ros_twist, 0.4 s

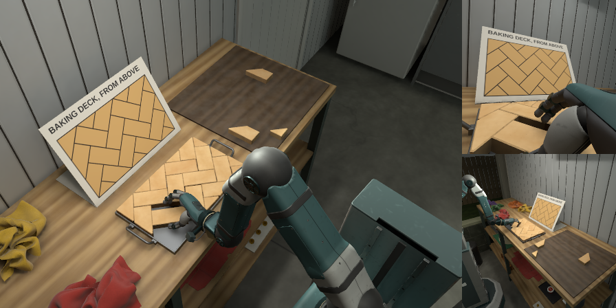R 93 -566 38, 39 -59 -70, -52 -77 36, 60, tips 15 9 124, 21 83 125, 5 84 125. Base. Camera 487 16 1114, -49 -43 -76, -68 73 3

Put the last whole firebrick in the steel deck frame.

twist: {linear: {x: -0.026, y: -0.033, z: 0.000}, angular: {x: 0.00, y: 0.00, z: -0.05}}
gripper: {position: 0.058}
thumb: {thumb_x: 0.000, thumb_y: 0.002, thumb_z: 0.000}
index: {index_x: 0.000, index_y: 0.000, index_z: 0.000}
middle: {middle_x: 0.000, middle_y: 0.000, middle_z: 0.000}
cmd_vel: {linear: {x: 0.000, y: 0.000}, angular: {z: 0.000}}
